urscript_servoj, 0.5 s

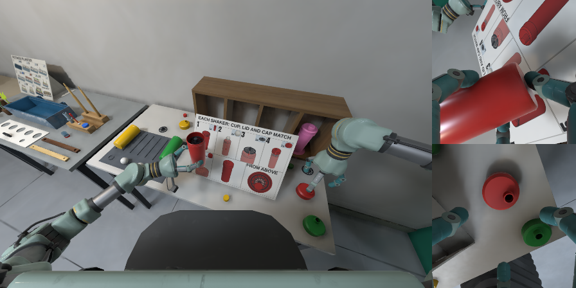R joints 78 72 -89 117 119 -106 -113, 371 -389 933, -11 -2 -99, -97 -20 11, 91, tips 0 -54 147, 47 27 147, -47 27 147. L joints 19 45 -41 106 145 -37 -80, 451 72 964, 31 -95 0, 0 0 -100, 60, tips 0 34 146, 34 -21 146, -33 -21 146. Torso joints 413. Base. Head 0 48. Camera 103 -1 1446, 67 0 -75, 0 -100 0
servoj([1.3639, 1.2642, -1.5511, 2.0363, 2.0798, -1.8537, -1.9773]) # right
rq_move(91) # right
set_thumb([0.000, -0.054, 0.147]) # right
set_index([0.047, 0.027, 0.147]) # right
set_middle([-0.047, 0.027, 0.147]) # right
servoj([0.3264, 0.7825, -0.7114, 1.8583, 2.5226, -0.6485, -1.3931]) # left
rq_move(148) # left
set_thumb([0.000, 0.034, 0.146]) # left
set_index([0.034, -0.021, 0.146]) # left
set_middle([-0.033, -0.021, 0.146]) # left
set_torso([0.413])
set_base([0.000, 0.000, 0.0000])
set_head([0.0000, 0.8383])

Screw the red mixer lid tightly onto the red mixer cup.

servoj([1.2180, 1.3168, -1.5120, 1.9341, 1.8527, -1.5880, -2.1129]) # right
rq_move(90) # right
set_thumb([0.000, -0.054, 0.146]) # right
set_index([0.046, 0.026, 0.147]) # right
set_middle([-0.046, 0.027, 0.147]) # right
rq_move(175) # left
set_thumb([0.000, 0.023, 0.143]) # left
set_index([0.000, -0.012, 0.132]) # left
set_middle([0.000, -0.010, 0.132]) # left
set_base([0.000, 0.000, -0.0001])
set_head([0.0019, 0.8381])
